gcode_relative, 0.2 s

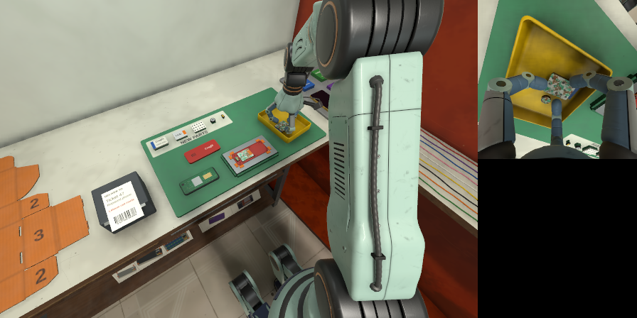R 434 -268 824, 0 0 -100, -10 99 0, 40, tips 0 -25 132, 26 14 133, -26 13 132. Base. Camera 46 171 1384, 50 -32 -81, -53 -84 0

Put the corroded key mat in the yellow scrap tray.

G91 G1 X-1.1 Y1.9 Z14.9 A0.0 B0.0 C0.0 S44.3
M100 (thumb) 0.0 -1.4 0.0
